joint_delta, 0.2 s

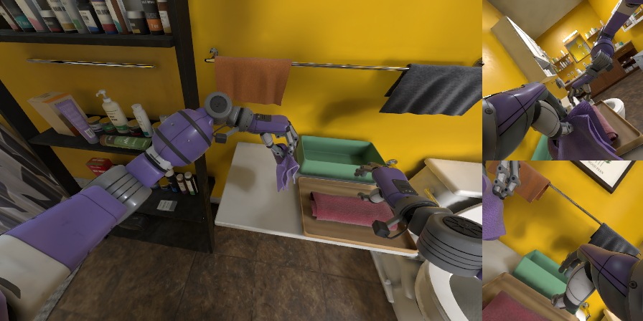R joints 72 82 -75 130 -14 -48 97, 510 -287 157, 55 0 -84, 84 1 55, 44, tips 15 17 124, 24 76 125, 6 77 125, -10 40 66. L joints 81 23 -44 85 102 -62 -51, 536 -61 231, 2 -54 -84, -3 84 -54, 5, tips 20 -34 125, 24 -54 126, 6 -53 125, -10 -43 56. Torso joints 411. Base. Head 9 45. Camera 174 13 534, 70 11 -70, 16 -99 0

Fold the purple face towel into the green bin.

R500500500500500500500499t500500500r500500500 L500500500500501500499495t497478492i497512495m500508495r500500501 B500500500 E501500
